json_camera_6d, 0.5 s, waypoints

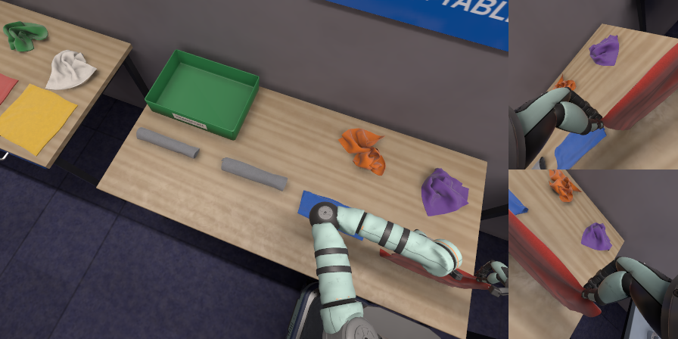R 692 330 862, -10 57 82, 36 -74 56, 0, tips 14 33 105, 17 44 106, 5 39 106. L 487 248 892, -10 56 82, -36 75 -56, 0, tips 12 -35 105, 16 -44 106, 4 -37 103. Base. Camera 1122, 0 -34 -94
{"right": {"position": [0.692, 0.330, 0.862], "rotation": [-0.926, -0.352, 0.132, 0.363, -0.744, 0.561], "gripper": 0.000, "thumb": [0.014, 0.033, 0.105], "index": [0.017, 0.044, 0.106], "middle": [0.005, 0.039, 0.106]}, "left": {"position": [0.487, 0.248, 0.892], "rotation": [0.926, 0.355, -0.131, -0.365, 0.746, -0.557], "gripper": 0.000, "thumb": [0.012, -0.035, 0.105], "index": [0.016, -0.044, 0.106], "middle": [0.004, -0.037, 0.103]}, "base": [0.000, 0.000, 0.000]}

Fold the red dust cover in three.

{"right": {"position": [0.683, 0.358, 0.876], "rotation": [-0.927, -0.353, 0.130, 0.358, -0.724, 0.590], "gripper": 0.000, "thumb": [0.015, 0.051, 0.097], "index": [0.016, 0.031, 0.101], "middle": [0.004, 0.033, 0.102]}, "left": {"position": [0.478, 0.277, 0.906], "rotation": [0.926, 0.354, -0.131, -0.360, 0.725, -0.587], "gripper": 0.000, "thumb": [0.015, -0.052, 0.097], "index": [0.016, -0.029, 0.100], "middle": [0.004, -0.035, 0.102]}, "base": [0.000, 0.000, 0.000]}
